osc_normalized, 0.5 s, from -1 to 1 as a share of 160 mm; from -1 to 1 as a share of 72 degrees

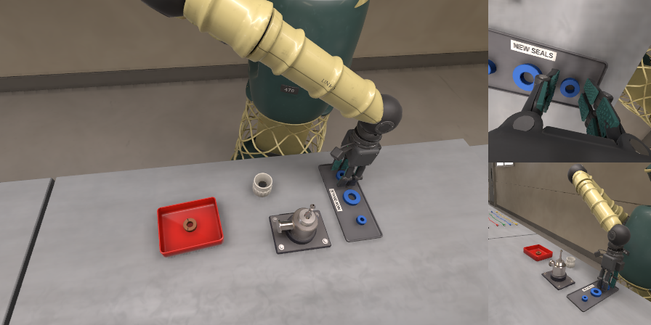R 446 211 876, 1 1 -100, -93 -37 -1, 47. Base. Camera 931 20 1498, -57 -13 -81, -26 96 4

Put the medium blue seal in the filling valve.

[-0.001, 0.000, -0.002, 0.000, 0.000, 0.000, 0.88, 0.000, 0.000, 0.000]
